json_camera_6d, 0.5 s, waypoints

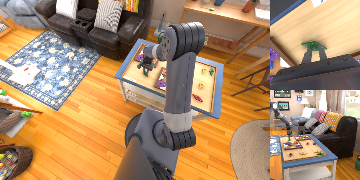R 95 -160 793, 1 41 91, -83 -51 24, 25. Base. Head 25 66. Camera 693, 0 -41 -91
{"arm": {"position": [0.095, -0.160, 0.793], "rotation": [-0.565, 0.754, -0.336, -0.825, -0.512, 0.239], "gripper": 0.025}, "base": [0.000, 0.000, 0.000], "head": [0.435, 1.152]}

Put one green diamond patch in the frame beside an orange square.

{"arm": {"position": [0.096, -0.161, 0.790], "rotation": [-0.564, 0.754, -0.335, -0.825, -0.512, 0.238], "gripper": 0.000}, "base": [0.000, 0.000, 0.000], "head": [0.433, 1.150]}
